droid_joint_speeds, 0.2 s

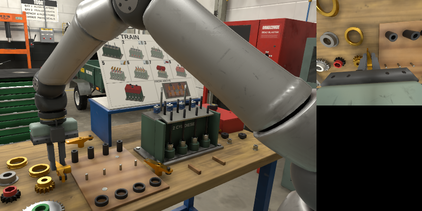R joints -34 47 -14 80 14 59 15, 574 263 34, -8 0 -100, 2 -100 0, 13. Torso joints 459. Base. Camera -55 367 366, 80 -54 -26, -55 -83 4

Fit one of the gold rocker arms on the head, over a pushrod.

[-0.11, -0.42, -0.28, 0.55, 0.16, -0.13, 0.81, 1.00, 0.000, 0.000, 0.000, 0.00]
